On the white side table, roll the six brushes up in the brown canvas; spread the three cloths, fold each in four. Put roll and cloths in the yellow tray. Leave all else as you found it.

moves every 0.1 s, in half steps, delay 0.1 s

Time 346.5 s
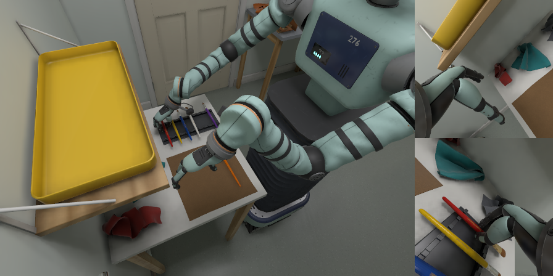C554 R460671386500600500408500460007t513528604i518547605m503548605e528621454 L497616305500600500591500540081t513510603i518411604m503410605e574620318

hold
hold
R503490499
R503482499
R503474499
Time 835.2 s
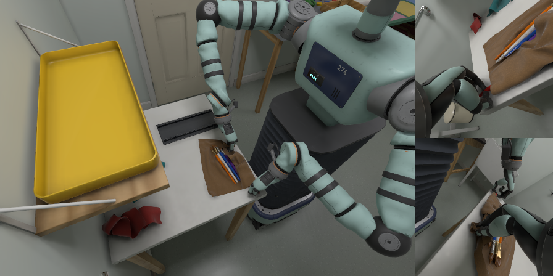C554 R528674367500600500540499409000t513536605i519545606m504547605e505579438 L550677321500600500581500559000t515469590i516456591m505462553e615634276

hold
hold
hold
hold
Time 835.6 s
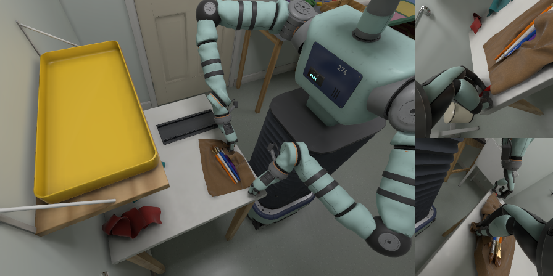C554 R528674367500600500540499409000t513537605i519545606m504547605e505579438 L550677321500600500581500559000t515469590i516456591m505462553e615634276

hold
R503502504
R501502507
R500502509
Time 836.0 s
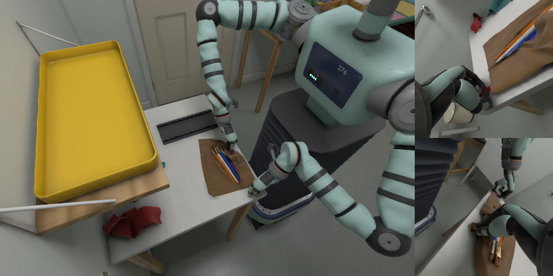C554 R528674367500600500541499409000t513537605i519545606m504547605e505579438 L550677321500600500581500559000t515469590i516456591m505462553e615634276

R500502509
R499502511
R499502511
R500502509
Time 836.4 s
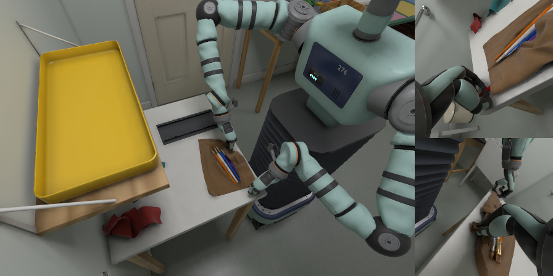C554 R527674368500600499541499409000t513537605i519545606m504547605e505579440 L550677321500600500581500559000t515469590i516456591m505462553e615634276

R499502511
R499502511
R499502511
R499502511
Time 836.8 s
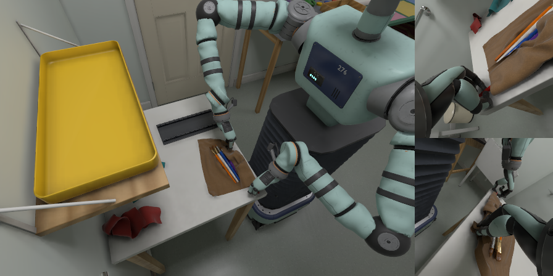C554 R527674370500600499540499409000t513537605i519545606m504547605e505580442 L550677322500600500581500559000t515469590i516456591m505462553e615634276

R498502513
R498502513
R499502511
R496502512
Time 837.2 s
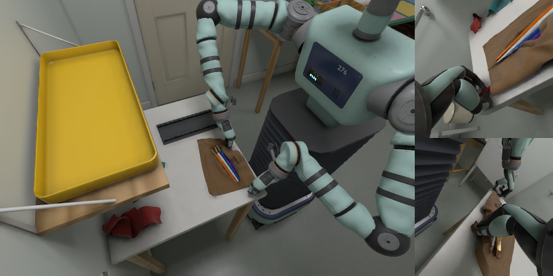C554 R526674371500600499541499409000t512537605i519545606m504547605e505580444 L550677322500600500581500559000t515469591i516456591m505462553e615634276

R496502512
R498502513
R504498500 L502498501
R504500497
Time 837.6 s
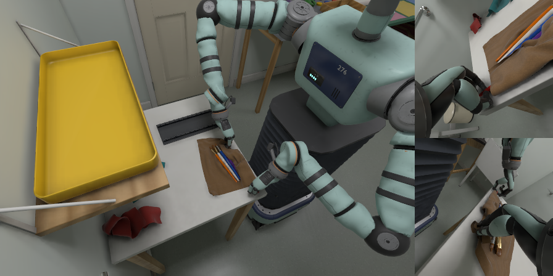C554 R526674372500600499540499409000t512538605i519546607m504547605e505581446 L549677322500600500581500559000t515469591i516456591m505462553e614634276

R502500501
hold
hold
hold
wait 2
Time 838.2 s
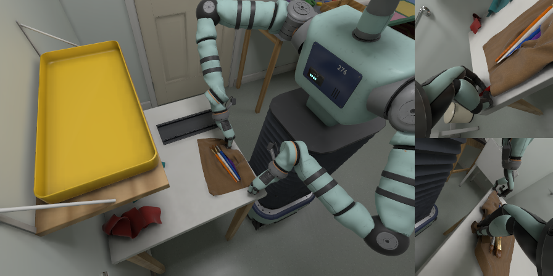C554 R526674371500600499541499409000t512538605i519545607m504547605e505580444 L549677322500600500581500559000t515469591i516456591m505462553e614635276

Lt502487494i503514488
hold
hold
hold
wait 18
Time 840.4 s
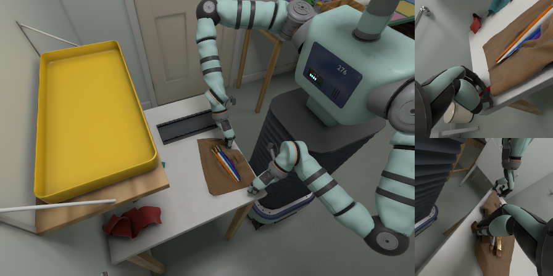C554 R526674371500600499541499409000t512538605i519545606m504547605e505580444 L549677322500600500581500559000t516469590i516456591m505462553e614635276

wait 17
R503502504
hold
hold
hold
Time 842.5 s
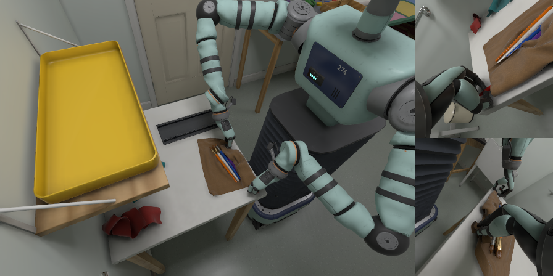C554 R526674371500600499540499409000t512538605i519545606m504547605e505580444 L549677322500600500581500559000t516469590i516456591m505462553e614635276

hold
hold
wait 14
Rt506538477i495470483m500488494
R500502504t506538476
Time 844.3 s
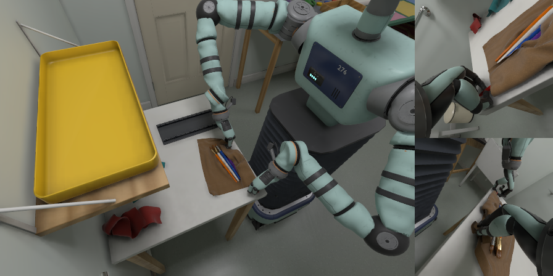C554 R526674371500600499540499409000t512538605i519545606m504547605e505580444 L549677322500600500581500559000t516469590i516456591m505462553e614635276

R499502506i495470482
R500502509
R500502509
R498502508
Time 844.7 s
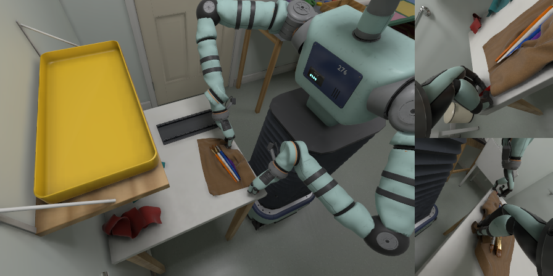C554 R526674372500600499540499409000t512538605i519545606m504547605e505581445 L549677322500600500581500559000t516469590i516456591m505462553e614635276

R498502508
R499502511
R499502511
hold
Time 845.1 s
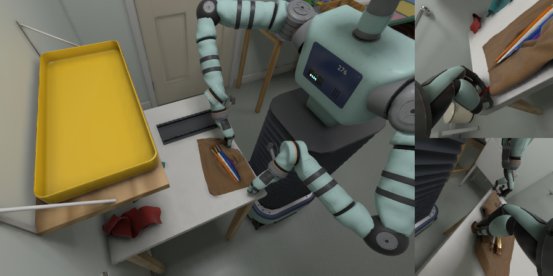C554 R525674372500600499541499409000t512538605i519545606m504548605e505581446 L549677322500600500581500559000t516469590i516456591m505462553e614635276

R497502510
R496502512
R499502511
R500500509
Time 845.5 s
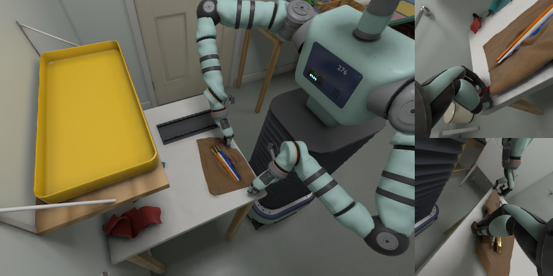C554 R525674373500600499541499409000t512538605i519545606m504548605e505581447 L550677322500600500581500559000t516469590i516456591m505462553e614635276

hold
R500500504
R499500506
R499500506
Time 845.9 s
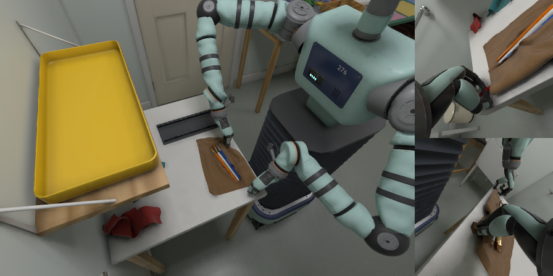C554 R524674374500600500541499409000t512538605i519545606m504548605e505581448 L549678322500600500581500559000t515469590i516456591m505462553e614635276

R499500506
R499500506
R499500506
R499500506 Lt501487494
